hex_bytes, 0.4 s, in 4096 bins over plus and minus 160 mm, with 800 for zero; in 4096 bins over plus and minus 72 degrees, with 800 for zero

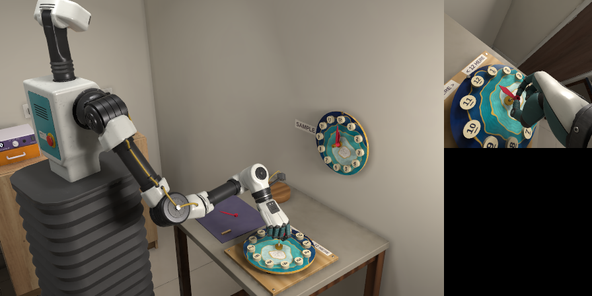R 154 852 1155, -1 100 0, 56 1 -83, 3, tips 19 33 107, 20 56 108, 7 45 62, -10 42 56, -22 42 51. Base. Camera 1729, -1 41 91, 100 4 0

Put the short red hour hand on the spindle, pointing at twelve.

80B82B85B8017FB72FFFF800800800800800800800800800800800800800800800800800800
